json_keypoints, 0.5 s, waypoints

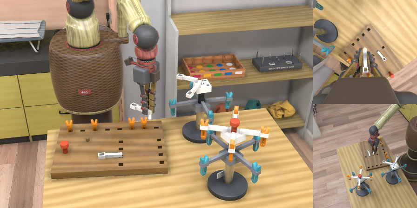R 690 289 221, 1 0 -100, 78 -63 1, 11. Camera 1973 252 1059, -84 5 -54, 6 100 0
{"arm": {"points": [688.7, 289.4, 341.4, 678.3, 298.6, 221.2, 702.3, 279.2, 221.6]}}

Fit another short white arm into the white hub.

{"arm": {"points": [614.9, 397.0, 425.6, 611.7, 409.1, 305.6, 619.7, 384.2, 305.7]}}
